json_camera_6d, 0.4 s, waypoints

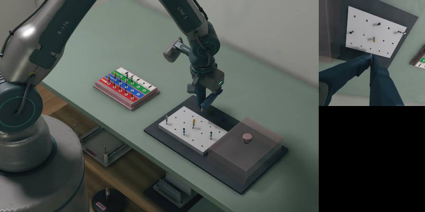R 126 -12 1550, 6 64 76, -73 -49 47, 4. Camera 1081, 1 -77 -64
{"arm": {"position": [0.126, -0.012, 1.550], "rotation": [-0.679, 0.587, -0.440, -0.731, -0.494, 0.471], "gripper": 0.004}}

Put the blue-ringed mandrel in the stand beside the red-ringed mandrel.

{"arm": {"position": [-0.009, -0.078, 1.613], "rotation": [-0.677, 0.572, -0.463, -0.735, -0.492, 0.467], "gripper": 0.000}}
